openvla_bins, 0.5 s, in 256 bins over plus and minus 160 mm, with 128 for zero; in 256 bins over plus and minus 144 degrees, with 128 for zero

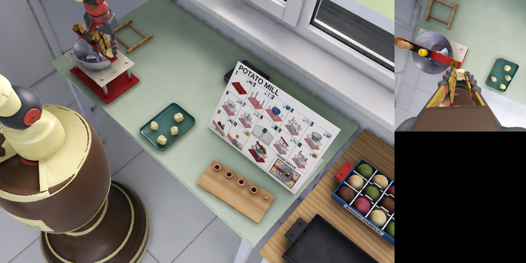R -314 -296 1335, -3 40 91, 94 33 -11, 24. Base. Camera 1254, 0 -53 -85

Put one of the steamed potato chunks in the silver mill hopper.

64 109 160 131 133 136 44 128 128 128
